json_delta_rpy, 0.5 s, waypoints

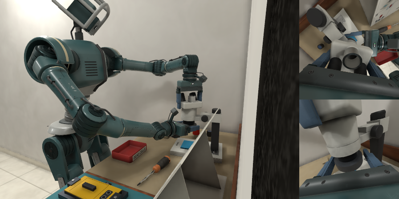R 550 105 128, 56 82 -10, 83 -56 0, 84. L 547 104 228, 0 0 -100, -82 -57 0, 96. Base. Camera 631 -758 418, -31 93 -18, 95 31 -2

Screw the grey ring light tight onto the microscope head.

{"right": {"position": {"x": -0.2, "y": -0.2, "z": 1.6}, "rotation": {"roll": 0.5, "pitch": -0.4, "yaw": -7.4}}, "left": {"position": {"x": 0.3, "y": 1.0, "z": 0.9}, "rotation": {"roll": 0.0, "pitch": 0.0, "yaw": 62.9}, "grip": 0.78}, "base": {"forward": 0.2, "left": -0.2, "turn_left": 0.0}}
